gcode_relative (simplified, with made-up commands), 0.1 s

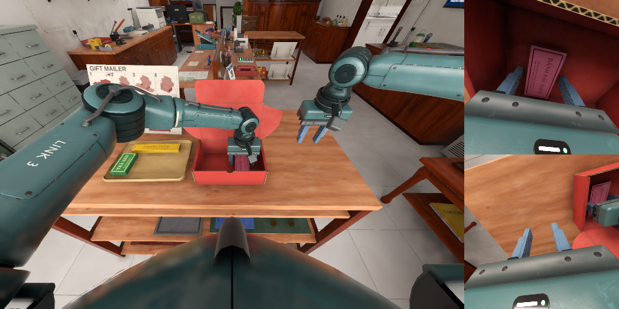R 480 -234 173, 14 1 -99, 1 100 1, 40. L 518 -39 20, 10 0 -99, 0 100 0, 73. Base. Head 0 46. Camera 110 0 479, 70 0 -71, 0 -100 0

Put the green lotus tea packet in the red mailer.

T2 G91 G1 X-0.4 Y0.1 Z6.0
